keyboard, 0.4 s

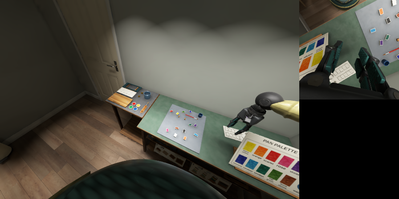R 537 562 326, -12 99 -5, -32 1 95, 42. Camera 828, 0 69 72, 100 0 0

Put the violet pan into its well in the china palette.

> a45 f60 w64 e26 j4
